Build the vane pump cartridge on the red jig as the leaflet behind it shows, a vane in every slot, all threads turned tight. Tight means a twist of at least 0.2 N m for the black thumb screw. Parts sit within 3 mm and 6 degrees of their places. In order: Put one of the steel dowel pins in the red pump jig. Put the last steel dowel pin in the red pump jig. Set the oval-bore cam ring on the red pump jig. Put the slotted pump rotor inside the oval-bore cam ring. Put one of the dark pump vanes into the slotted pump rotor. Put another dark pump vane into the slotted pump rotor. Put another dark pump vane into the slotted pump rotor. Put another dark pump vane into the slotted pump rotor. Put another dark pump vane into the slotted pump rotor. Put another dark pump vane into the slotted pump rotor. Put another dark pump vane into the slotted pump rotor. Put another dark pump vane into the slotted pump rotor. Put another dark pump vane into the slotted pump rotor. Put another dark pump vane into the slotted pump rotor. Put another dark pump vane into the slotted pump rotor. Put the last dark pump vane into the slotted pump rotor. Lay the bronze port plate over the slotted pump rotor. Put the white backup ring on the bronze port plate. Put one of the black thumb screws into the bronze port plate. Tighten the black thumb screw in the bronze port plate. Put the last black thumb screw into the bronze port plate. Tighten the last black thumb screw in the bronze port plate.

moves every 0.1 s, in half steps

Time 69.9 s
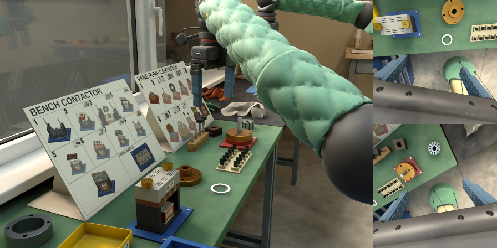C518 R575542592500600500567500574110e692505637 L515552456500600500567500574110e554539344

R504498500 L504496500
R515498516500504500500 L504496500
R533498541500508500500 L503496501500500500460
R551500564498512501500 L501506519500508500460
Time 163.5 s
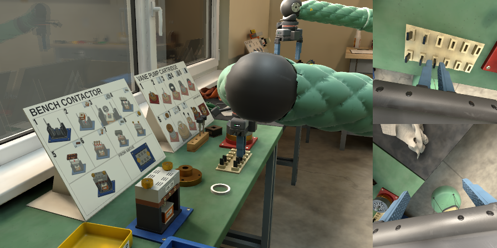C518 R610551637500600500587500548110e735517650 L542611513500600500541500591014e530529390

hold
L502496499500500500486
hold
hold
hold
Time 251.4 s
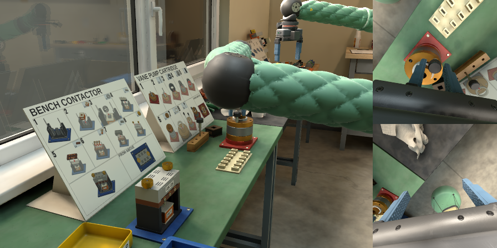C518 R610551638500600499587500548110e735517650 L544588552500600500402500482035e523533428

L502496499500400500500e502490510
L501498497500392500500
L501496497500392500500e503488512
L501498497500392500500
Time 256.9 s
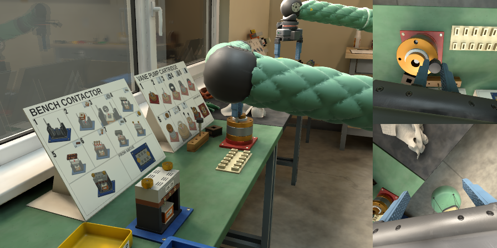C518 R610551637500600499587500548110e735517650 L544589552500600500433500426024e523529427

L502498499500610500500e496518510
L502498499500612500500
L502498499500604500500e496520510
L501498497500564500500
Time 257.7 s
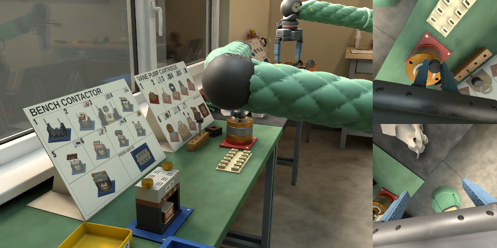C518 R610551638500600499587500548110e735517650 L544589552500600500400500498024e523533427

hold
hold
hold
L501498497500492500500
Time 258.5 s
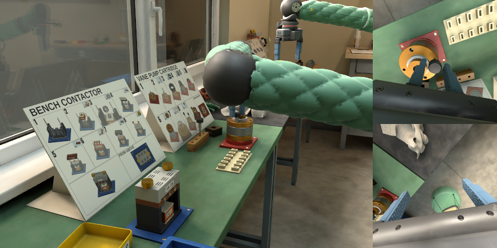C518 R610551637500600499587500548110e735517650 L544589552500600500422500437035e523531427

L501498497500390500500
L501498497500388500500e503486514
L501498497500392500500
L502496499500390500500e503486512
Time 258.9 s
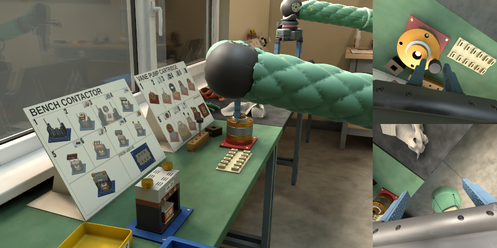C518 R610551638500600499587500548110e735517650 L544589552500600500495500400035e524527427

L501498497500390500500
L499496498500392500500e504488516
L499498498500390500500
L502496499500390500500e505482513
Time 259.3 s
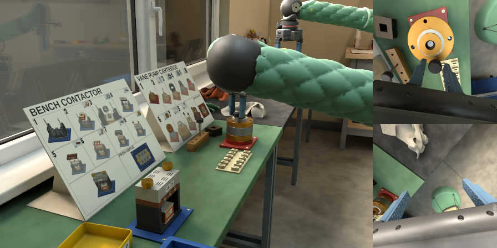C518 R610552638500600499587500548110e735517650 L544589552500600500570500429035e525524427

L502496499500392500500
L502496499500388500500e505482513
L501498497500392500500
L501496497500392500500e505482513
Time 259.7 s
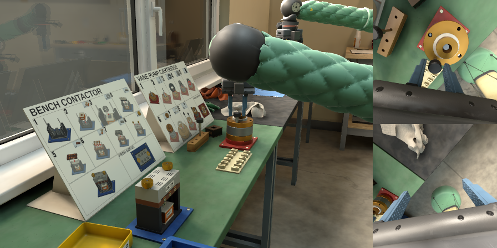C518 R610551638500600499587500548110e735517650 L544589552500600500600500505035e526519427

L501498497500390500500
L502496499500390500500e506482515
L502498499500388500500
L501496497500390500500e506482515
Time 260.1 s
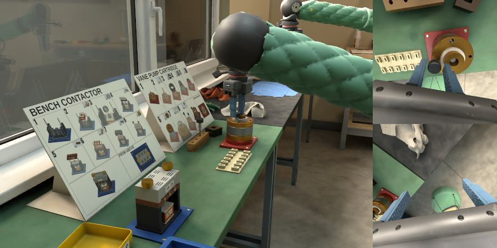C518 R610551638500600499587500548110e735517650 L544589552500600500563500578035e528514428

L501496497500392500500e508478514
L502496499500390500500
L502496499500392500500e509478516
L501498497500392500500
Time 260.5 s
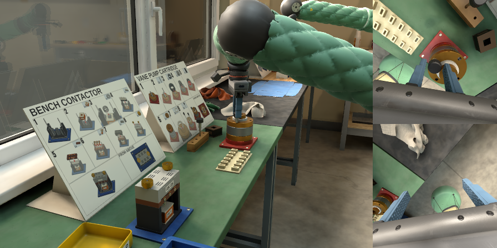C518 R610551638500600499587500548110e735517650 L544589552500600500485500599035e531508429

L501496497501390502500e510476515
L501498497500396500500e511476517
L502496499502438499500
hold
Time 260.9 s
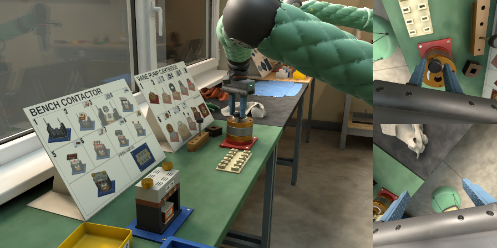C518 R610551638500600499587500548110e735517650 L544589552500600500432500573035e533502430

L499498498500496500500
L499498498500500500465
hold
hold
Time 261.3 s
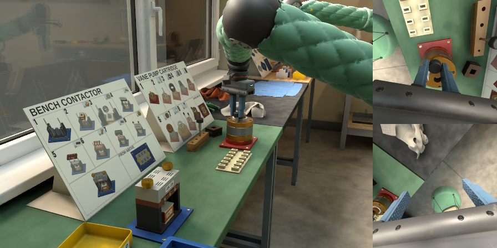C518 R610551638500600499587500548110e735517650 L544589552501600500432500573025e533502430

hold
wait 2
L502496499501546502500
L502496499501592502500e486530508
L502496499500610500500
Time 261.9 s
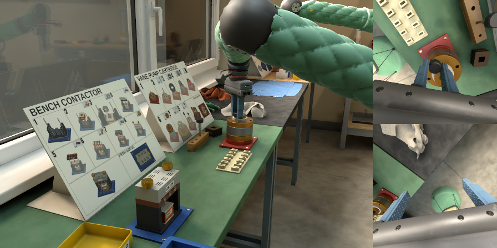C518 R610552638500600499587500548110e735517650 L544589552500600500469500595024e532505429

L502496499500612500500e484534509
L502496499500612500500
L502496499500610500500e488530507
L502496499500612500500
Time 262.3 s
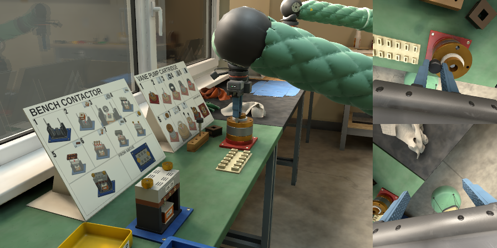C518 R610552638500600499587500548110e735517650 L544589552500600500551500586024e529511428

L502496499500610500500e488532509
L502496499500608500500
L502496499500608500500e489528511
L502496499500610500500
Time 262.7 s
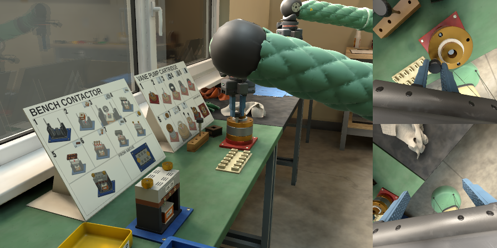C518 R610551637500600499587500548110e735517650 L544589552500600500598500521024e527517428

L502496499500610500500e491526510
L502496499500612500500
L502496499500610500500e492526512
L502496499500612500500
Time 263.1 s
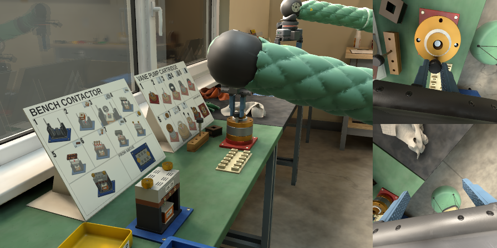C518 R610551637500600499587500548110e735517650 L544589552500600500581500441024e525522427

L502496499500610500500e494522511
L502496499500610500500
L502496499500610500500e494520513
L502496499500612500500
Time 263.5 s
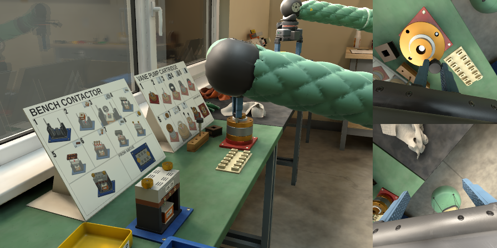C518 R610551637500600499587500548110e735517650 L544589552500600500510500401024e524526427

L502494499500604500500e494522513
L502494499500580500500
L502494499500552500500
L502494499500540500500
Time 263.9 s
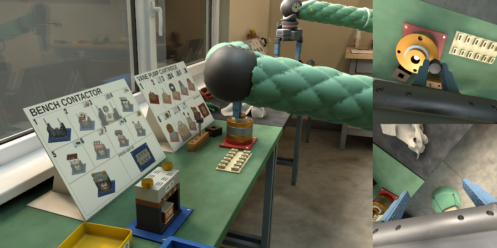C518 R610551637500600499587500548110e735517650 L544589552500600500458500409024e524529427

L502494499500538500500e498506512
L502494499500536500500
L502494499500534500500
L502494499500536500500
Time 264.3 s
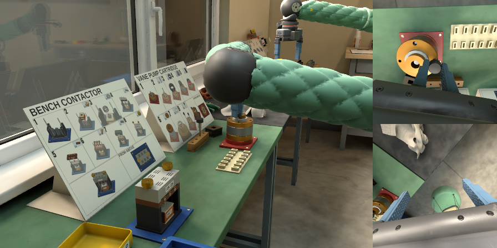C518 R610551638500600499587500548110e735517650 L544589552500600500435500424024e523530427

L502494499500536500500
L502494499500538500500e498506512
L502494499500536500500
L502494499500528500500
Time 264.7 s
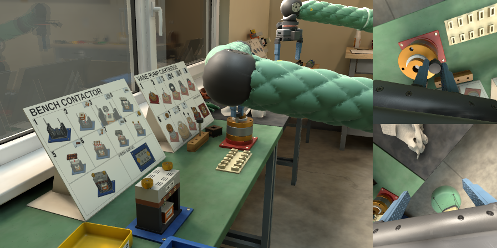C518 R610551637500600499587500548110e735517650 L544589552500600500417500443024e523531427

L502494499500520500500
L502494499500516500500
L502498499500496500500
hold
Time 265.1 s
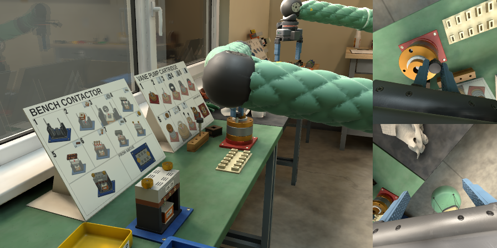C518 R610551637500600499587500548110e735517650 L544589552500600500415500447025e523532428

hold
hold
hold
L501498497500498500518
hold
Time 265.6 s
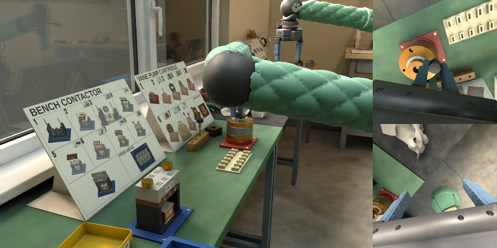C518 R610552638500600499587500548110e735517650 L544589552500600500416500446033e523532428

hold
hold
L502486499500498500500
L498466501500494500500
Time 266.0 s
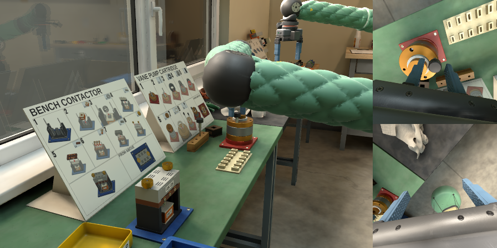C518 R610552638500600499587500548110e735517650 L544587552500600500416500445042e523532428

L488458503500474500504e504482509
L469468508500438500500e504482516
L453480512501410502500e503486518
L448490514500400500500e502490521
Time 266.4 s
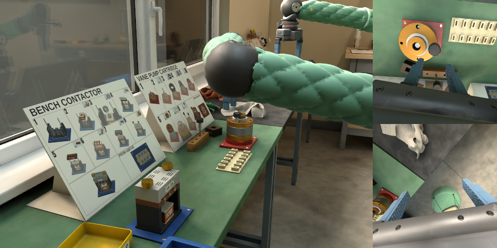C518 R610551638500600499587500548110e735517650 L536582555500600500454500411046e524527428

L448496514500398500500e501494525
L449500514500398500500e501494525
L450502516501396502500e501494525
L448504516501396502500e501496530
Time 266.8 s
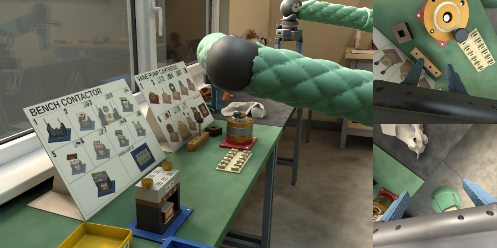C518 R610551638500600499587500548110e735517650 L525583559500600500531500405046e525524431

L446508515500394500500e500500532
L448514514500398500500e500502532
L453522512500408500500e499506530
L467528509501432502500e498512527
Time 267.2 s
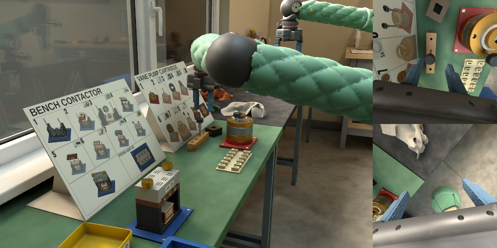C518 R610552638500600499587500548110e735517650 L514587562501600500586500448046e525524435

L481524506501458502500e497514525
L492510501500482500500
hold
hold
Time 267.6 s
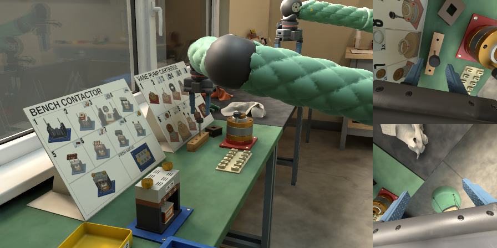C518 R610551637500600499587500548110e735517650 L512590562500600500592500460046e525524436

hold
hold
hold
L504496499
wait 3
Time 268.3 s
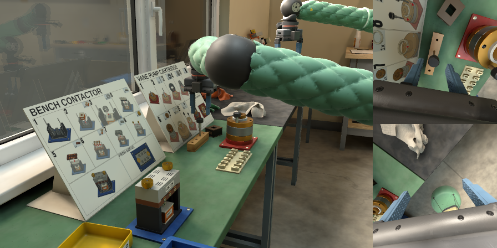C518 R610551638500600499587500548110e735517650 L512589562500600500591500460046e525524436

L500514496
L500528494
L498530494
L499522496
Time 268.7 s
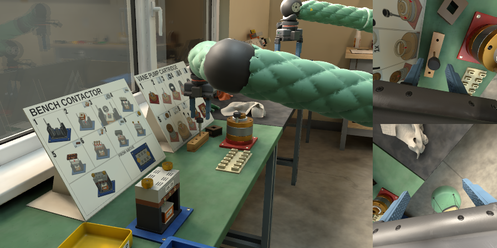C518 R610551638500600499587500548110e735517650 L512594562500600500591500460046e524527436

L501512497
hold
hold
L501498497501500502460
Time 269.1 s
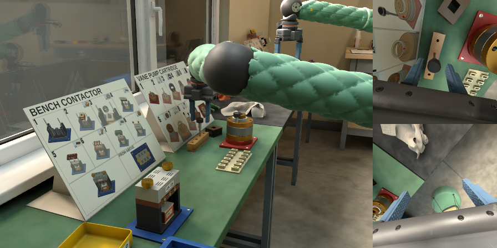C518 R610551638500600499587500548110e735517650 L512596562500600500591500460046e524528436

L501498497501500502460
L502496499500500500462
L502496499
hold
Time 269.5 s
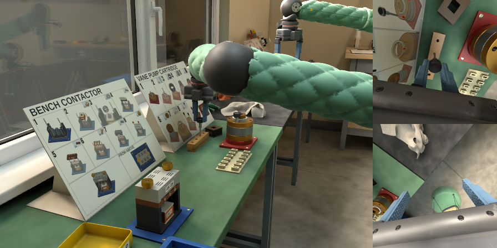C518 R610551638500600499587500548110e735517650 L512596562500600500591500460024e524528436

hold
hold
L501468497e503490518
L502440499500496500500e507476517
L516426502500472500500e509470518
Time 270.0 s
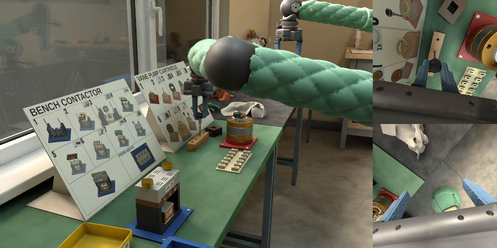C518 R610551638500600499587500548110e735517650 L512590562500600500592500461024e525524435

L531428507500444500500e511466522
L543440511498422501500e513464527
L548454513498408501500e512468530
L550468512500402500500e513468527
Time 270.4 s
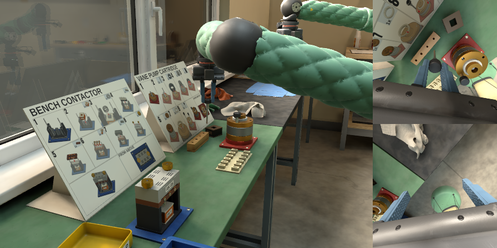C518 R610551638500600499587500548110e735517650 L520578564499600499599501514024e528516438

L550472512502400499500e515464526
L550474512502402499500e514468529
L550476512500400500500e514470531
L549480510499402498500e516468530
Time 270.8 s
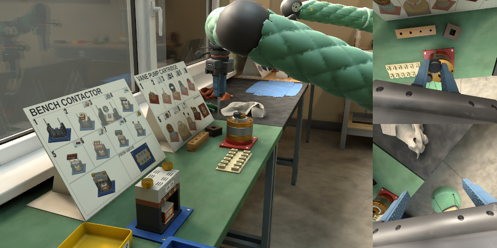C518 R610551638500600499587500548110e735517650 L531573567500600500562500579024e531506441

L548484511500402500500e519466531
L550484512500402500500e521464530
L550488512502402499500e521464532
L548490511502402499500e523464532
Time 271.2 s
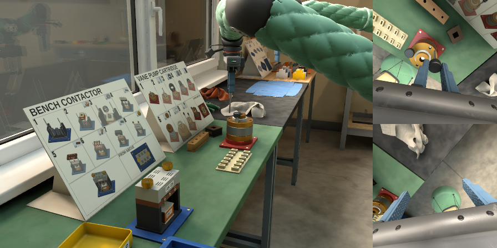C518 R610551638500600499587500548110e735517650 L542570570500600500491500600024e537496445

L547494509500404500500e524466533
L540502508500422500500e520476533
L528508506500442500500e514484529
L513506501500468500500
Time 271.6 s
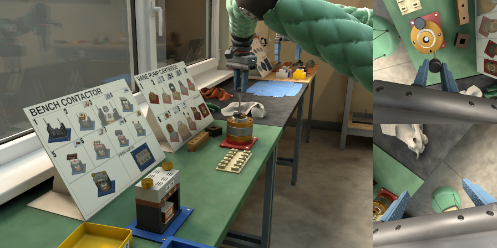C518 R611551638500600499587501548110e735517650 L550571573500600500437500578024e542489449

hold
hold
hold
hold
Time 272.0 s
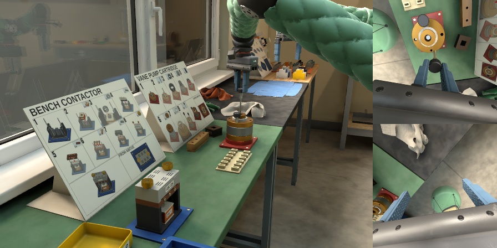C518 R610551638500600499587500548110e735517650 L551571573500600500433500575024e542488449

hold
L503498497
L507500495
L510502494
L510502494
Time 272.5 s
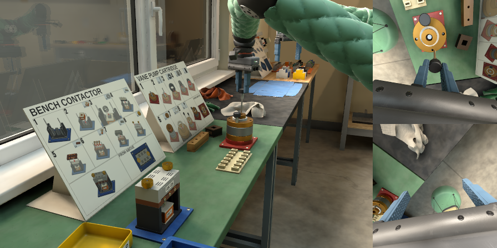C518 R610552638500600499587500548110e735517650 L552572573500600500433500575024e542488449

L510502494
L507502495
L503504497
L499506498
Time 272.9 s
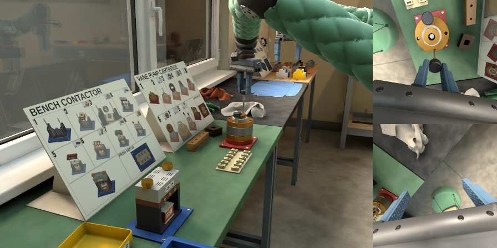C518 R611551638500600499587500548110e735517650 L553573572500600500434500575024e542488449

L499506496
L500504496
L501504497
L501506497
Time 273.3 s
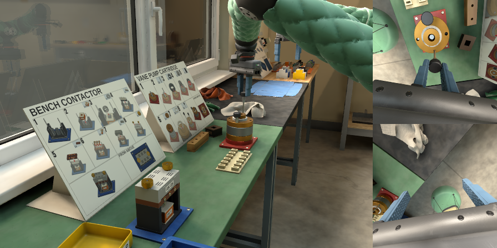C518 R610551638500600499587500548110e735517650 L553575572500600500433500575024e542489449

L501508497
L500508496
L499506496
L499506496
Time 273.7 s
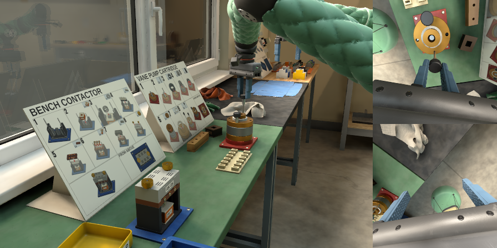C518 R610552638500600499587500548110e735517650 L553577572500600500434500575024e541490449

L500508496
L500508496
L499508496
L499508496
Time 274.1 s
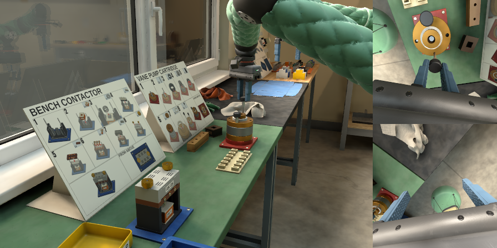C518 R611552638500600499587500548110e735517650 L553580572500600500434500575024e540491449

L500508496
L500506496
L500506496
L500508494e497508514
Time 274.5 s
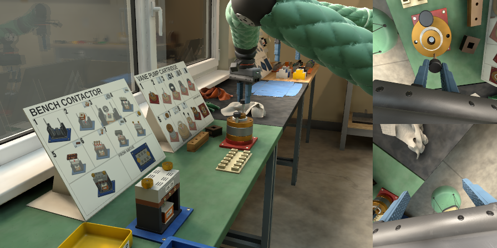C518 R611552638500600499587500548110e735517650 L553582571500600500433500575024e540492449

L498508494e498508516
L499508496e498510516
L500508496
L500508496
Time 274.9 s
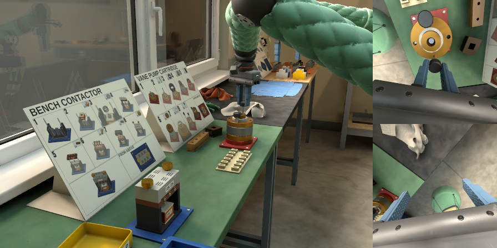C518 R611552638500600499587500548110e735517650 L553584571500600500434500575024e540492450

L500508496
L500508496
L499508496
L499508498
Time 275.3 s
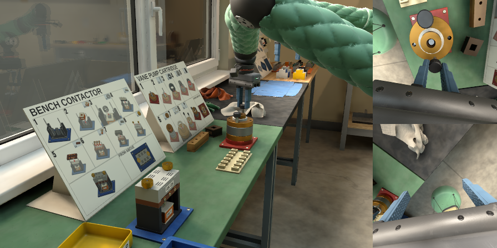C518 R610551638500600499587500548110e735517650 L553587571500600500434500575024e539493450

L501508497
hold
hold
hold
hold
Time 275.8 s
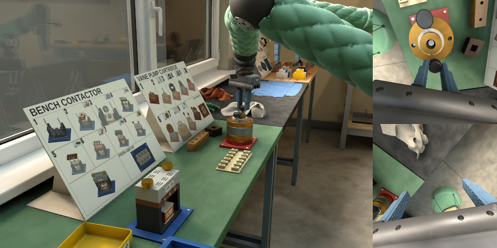C518 R610551638500600499587500548110e735517650 L553588571500600500433500575024e539494451

L501500497500546500500e487526510
L501500497500592500500
L501500497500610500500e474550504
L501500497499610498500e477546507
